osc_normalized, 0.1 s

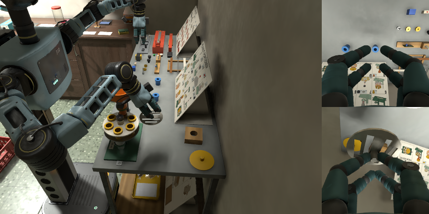R 524 -122 1086, 47 18 -86, -36 93 0, 8, tips 18 -14 131, 19 10 131, -19 5 131, -19 -6 131. L 407 399 1146, 0 -1 -100, 1 100 -1, 15, tips 19 16 131, 19 -15 131, -19 -15 131, -19 15 131. Base. Camera 588 -749 1631, -5 77 -64, 100 6 0

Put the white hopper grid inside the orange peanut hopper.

[-0.054, 0.033, 0.136, 0.001, -0.004, -0.008, 1.00, 0.000, 0.000, 0.000, 0.000, 0.000, 0.000, 0.000, 0.000, 0.000, 0.000, 0.000, 0.000, 0.000, 0.000, 0.000, 0.000, 0.000, 0.000, 0.74, 0.000, 0.000, 0.000, 0.000, 0.000, 0.000, 0.000, 0.000, 0.000, 0.000, 0.000, 0.000, 0.000, 0.000, 0.000]
